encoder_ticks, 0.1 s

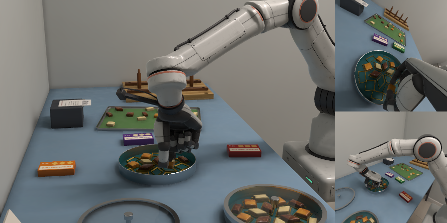R joints -23 34 80 -54 108 108, 611 141 32, 6 11 -99, -41 -90 -12, 9, tips 24 44 155, 26 85 157, 9 63 91, -15 60 82, -31 58 74. Torso joints 377. Base. Camera 777 1225 526, -14 -94 -30, -99 15 0
1787,2431,2964,1430,3272,3275,9,24,44,155,26,85,157,9,63,91,-15,60,82,-31,58,74,377,0,0,2048

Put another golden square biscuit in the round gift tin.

1791,2427,2981,1454,3236,3289,0,25,48,153,26,82,155,9,62,92,-14,59,82,-30,58,75,377,0,0,2048
